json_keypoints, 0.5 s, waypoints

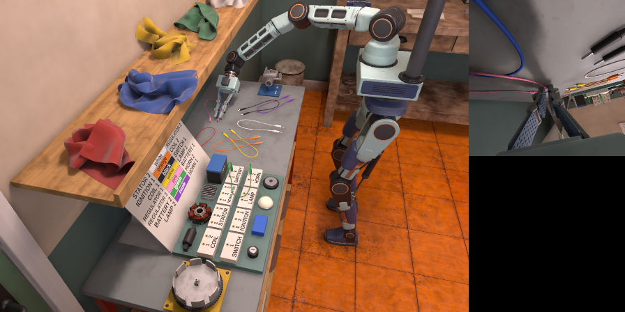R 673 173 821, 8 82 -57, -99 11 1, 8. Base. Camera 243 1424 1721, 21 -72 -66, -97 -25 -3
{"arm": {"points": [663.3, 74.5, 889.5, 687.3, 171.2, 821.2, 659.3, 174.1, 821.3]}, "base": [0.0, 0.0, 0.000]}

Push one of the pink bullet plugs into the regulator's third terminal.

{"arm": {"points": [653.5, 76.8, 909.7, 672.3, 174.0, 841.2, 652.4, 175.9, 841.3]}, "base": [0.0, -0.3, 0.000]}
